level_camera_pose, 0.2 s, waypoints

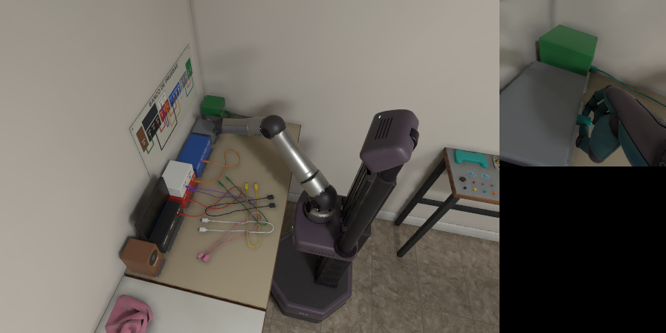R -180 1187 1208, -33 93 15, 34 -3 94, 3, tips 14 35 106, 18 62 109, 6 45 63, -10 43 56, -22 42 51. Base. Camera 1220, 0 78 63, 100 0 0
R455797552467593515534497594003t500500500i500500500m500500500r500500500l500500500 B500500500

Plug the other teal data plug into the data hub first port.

R453797552466593515534497594000t508527480i508469474m500500501r500499501l500499501
